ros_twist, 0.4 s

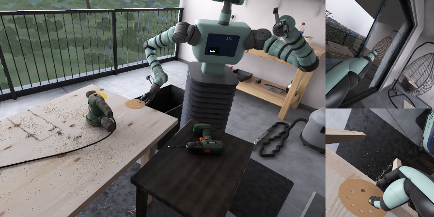R 206 -465 763, 72 -67 -18, -13 12 -98, 12, tips 13 26 104, 17 50 105, 3 51 105. L 494 71 1287, 34 -91 -22, -94 -32 -13, 23, tips 46 -87 63, 22 -117 86, 3 -128 86. Camera 1412 -335 1434, -86 1 -51, -3 100 7

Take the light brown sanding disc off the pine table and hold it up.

right_twist: {linear: {x: 0.000, y: 0.000, z: 0.000}, angular: {x: 0.00, y: 0.00, z: 0.00}}
right_gripper: {position: 0.000}
right_thumb: {thumb_x: -0.002, thumb_y: 0.011, thumb_z: 0.000}
right_index: {index_x: 0.000, index_y: -0.013, index_z: 0.000}
right_middle: {middle_x: 0.000, middle_y: -0.015, middle_z: 0.000}
left_twist: {linear: {x: 0.000, y: 0.000, z: 0.000}, angular: {x: 0.00, y: 0.00, z: 0.00}}
left_gripper: {position: 0.023}
left_thumb: {thumb_x: 0.000, thumb_y: 0.000, thumb_z: 0.000}
left_index: {index_x: 0.000, index_y: 0.000, index_z: 0.000}
left_middle: {middle_x: 0.000, middle_y: 0.000, middle_z: 0.000}
